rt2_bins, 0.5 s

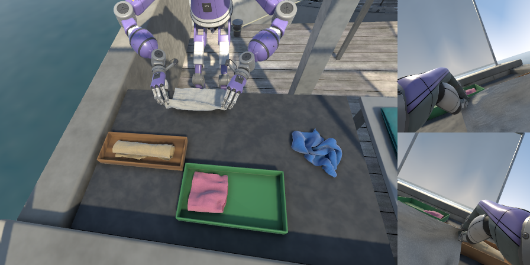R 716 -105 924, 60 28 -75, 78 0 63, 0, tips 14 42 125, 20 51 126, 4 49 125, -12 47 122. L 715 158 923, 58 -38 -72, -78 0 -63, 0, tips 14 -46 122, 19 -54 125, 5 -55 124, -13 -50 122. Base. Camera 1300 208 1647, -51 -17 -85, -15 98 -11

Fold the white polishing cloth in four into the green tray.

0 94 128 124 121 147 124 255 128 128 128 128 128 128 128 128 128 128 128 128 94 128 124 141 147 137 255 128 128 128 128 128 128 128 128 128 128 128 128 128 128 128
